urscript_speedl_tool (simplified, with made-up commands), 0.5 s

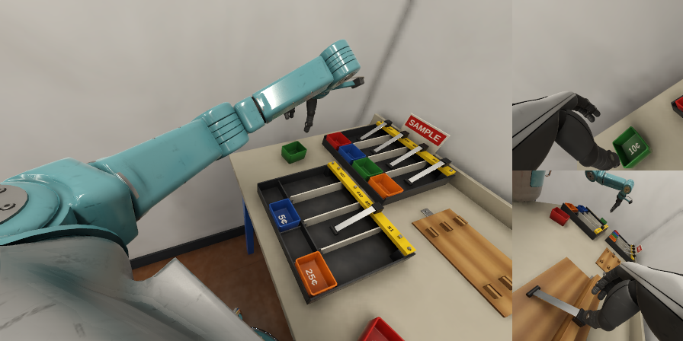R 593 376 -159, 0 100 0, -33 0 95, 32, tips 15 24 124, 21 71 126, 4 71 126. L 132 334 534, -1 100 0, 47 0 -88, 71, tips 15 -4 124, 21 -90 125, 4 -90 125. Base. Camera 486, 0 72 69, 100 0 0

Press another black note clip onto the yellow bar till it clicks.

right: speedl(in_tool([-0.007, -0.025, 0.000, 0.00, 0.00, 0.00]), a=5)
right: rq_move(169)
right: set_thumb([0.000, 0.000, 0.000])
right: set_index([0.000, 0.000, 0.000])
right: set_middle([0.000, 0.000, 0.000])
left: speedl(in_tool([0.000, 0.000, 0.000, 0.00, 0.00, 0.00]), a=5)
left: rq_move(66)
left: set_thumb([0.000, 0.000, 0.000])
left: set_index([0.000, 0.000, 0.000])
left: set_middle([0.000, 0.000, 0.000])
set_base([0.000, 0.000, 0.000])
